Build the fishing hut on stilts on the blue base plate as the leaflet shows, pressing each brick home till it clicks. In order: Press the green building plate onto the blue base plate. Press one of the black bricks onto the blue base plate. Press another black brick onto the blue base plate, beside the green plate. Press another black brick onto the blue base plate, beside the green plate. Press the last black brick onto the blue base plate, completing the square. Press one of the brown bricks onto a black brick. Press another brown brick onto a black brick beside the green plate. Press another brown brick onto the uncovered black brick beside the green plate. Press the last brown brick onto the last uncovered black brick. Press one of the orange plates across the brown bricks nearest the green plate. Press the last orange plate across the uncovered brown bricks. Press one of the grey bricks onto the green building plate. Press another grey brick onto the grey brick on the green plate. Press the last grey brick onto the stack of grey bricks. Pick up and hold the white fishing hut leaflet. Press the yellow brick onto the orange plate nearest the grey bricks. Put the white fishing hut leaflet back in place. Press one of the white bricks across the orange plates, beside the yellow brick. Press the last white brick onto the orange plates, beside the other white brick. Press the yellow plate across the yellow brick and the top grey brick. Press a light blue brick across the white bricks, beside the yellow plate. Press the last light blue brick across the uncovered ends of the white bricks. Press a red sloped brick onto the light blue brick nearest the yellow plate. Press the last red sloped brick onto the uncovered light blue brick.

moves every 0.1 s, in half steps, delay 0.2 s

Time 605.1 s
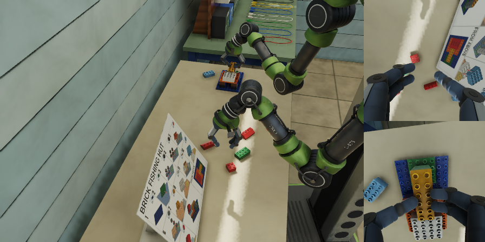C543 R561728607501600499596499471018t500481628i512517629m488517629e614701530 L532702437501600500400501498035t500527645i512475647m488475647e606703406

R477458460500488500500
R453464425500476500500t500499501i500501501m500501501
R430480393500464500500i500502501m500502501
R420494377500454502500t500498501
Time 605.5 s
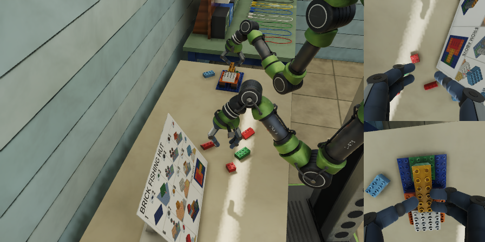C543 R558723604501600499597499475017t500482627i512517629m488517629e613701529 L533702437501600500400501498035t500527645i512475647m488475647e607703406

R418506371498448502500t500499501i500502501m500502501
R418510371498442502500t500499501i500501501m500501501
R418512371498438502500
R416512369498436502500
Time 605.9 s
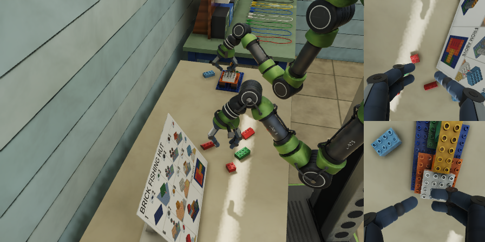C543 R544722582501600500600499503021t500481629i512519630m488519630e611703522 L532702437501600500400501498035t500527645i512475647m488475647e607703406

R416512369498434502500
R416512369500434502500
R414512369500432502500
R414512369498432502500
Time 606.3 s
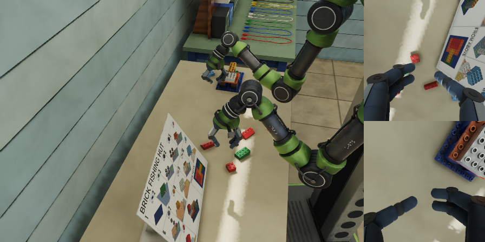C543 R529724559501600500591499542021t500480630i512519631m488519631e607703519 L532702437501600500400501498035t500527645i512475647m488475647e607702406

R414512369498432502500
R416512371498432502500
R416512369498434502500
R416512369498436500500
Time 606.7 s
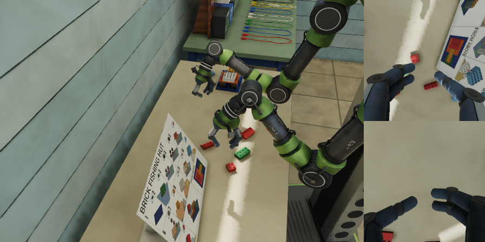C543 R514727536501600500566499575021t500480630i512519631m488519631e598700517 L532702437501600500400501498035t500527645i512475647m488475647e607703406

R414512369498438502500
R414512371498442502500
R418514375498446502500
R424516383500452502500
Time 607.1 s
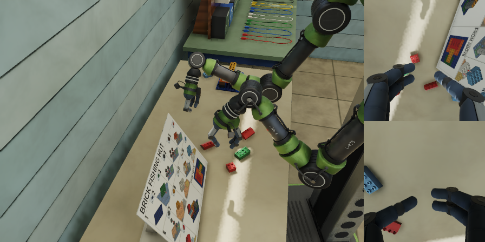C543 R499729513501600500532500595021t500480630i512519631m488519631e584695513 L532702437501600500400501498035t500527645i512475647m488475647e607703406

R437522403500462502500
R453526425498472502500
R471530454498484500500
R488528478
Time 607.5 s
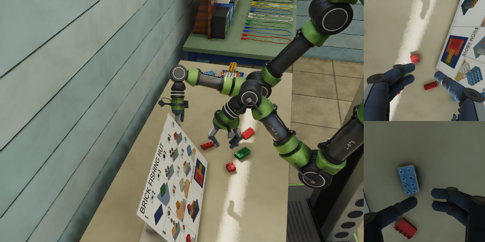C543 R485733493500600501505499600021t500480630i512519631m488519631e571688507 L532702437501600500400501498035t500527645i512475647m488475647e607703406

R498520496
R502508500500500502500
hold
hold
